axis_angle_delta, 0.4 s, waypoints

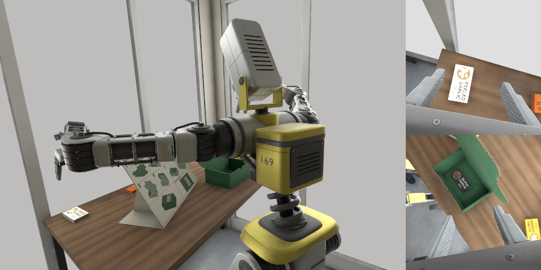R 480 -270 371, 0 38 -93, 100 1 0, 60. L 498 602 187, 44 23 -87, 46 -89 0, 86. Base. Camera -431 459 438, 88 -45 -17, -46 -88 -7

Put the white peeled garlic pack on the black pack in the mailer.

right position: 0.0 0.0 0.0
left position: -1.1 1.0 -9.1; rotation: -0.45 0.89 0.08 6.4
